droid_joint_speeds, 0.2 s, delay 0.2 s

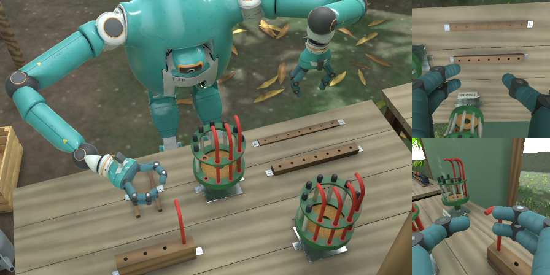R joints 68 83 -57 100 23 17 150, 633 -209 241, 65 75 -9, 76 -65 0, 26, tips 0 -22 130, 12 21 130, -12 21 131. L joints 95 80 -41 107 104 -112 -41, 452 286 292, 0 0 -100, 9 100 0, 56, tips 0 37 146, 12 -36 146, -12 -36 147. Torso joints 417. Base. Camera 1363 -259 1273, -63 16 -76, 28 96 -4

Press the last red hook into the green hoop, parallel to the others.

[0.06, -0.40, -0.11, -0.50, -0.05, 0.16, -0.12, 0.80, 0.000, 0.000, 0.000, 0.000, 0.000, 0.000, 0.000, 0.000, 0.000, 0.04, 0.01, 0.02, 0.01, 0.02, -0.03, 0.02, 0.55, 0.000, 0.000, 0.000, 0.000, 0.000, 0.000, 0.000, 0.000, 0.000, -0.009, 0.000, 0.000, 0.00]
